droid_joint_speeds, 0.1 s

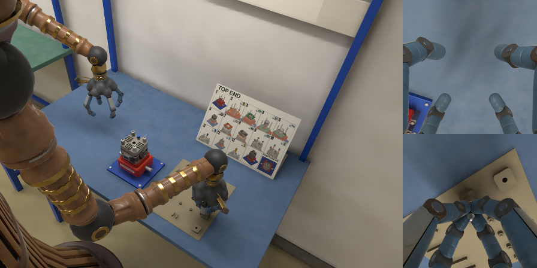R joints 43 7 -42 87 5 -92 -123, 579 -288 55, 0 0 -100, -53 85 0, 6, tips 0 -12 179, 13 0 179, 0 14 179, -12 0 179. L joints 73 70 -129 103 57 -60 -43, 499 396 115, 0 0 -100, -1 100 0, 101, tips 0 60 179, 61 0 179, 0 -60 179, -60 0 179. Torso joints 692. Base. Camera 73 -745 1108, 49 52 -69, 78 -62 9

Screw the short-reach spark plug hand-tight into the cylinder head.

[0.01, -0.03, 0.01, 0.16, -0.02, -0.14, -0.01, 1.00, 0.000, 0.000, 0.000, 0.000, 0.000, 0.000, 0.000, 0.000, 0.000, 0.000, 0.000, 0.000, 0.00, 0.00, 0.00, 0.00, 0.00, 0.00, 0.00, 0.48, 0.000, 0.000, 0.000, 0.000, 0.000, 0.000, 0.000, 0.000, 0.000, 0.000, 0.000, 0.000, 0.001, 0.000, 0.000, 0.00]
